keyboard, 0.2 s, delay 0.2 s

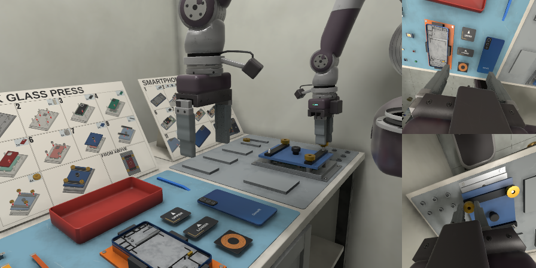R 353 242 817, 4 100 -5, -76 0 -65, 25. L 4 147 503, -1 100 1, 65 0 76, 88. Base. Camera 322, -1 25 97, 100 4 0

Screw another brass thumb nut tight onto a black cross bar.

R> f3 x9
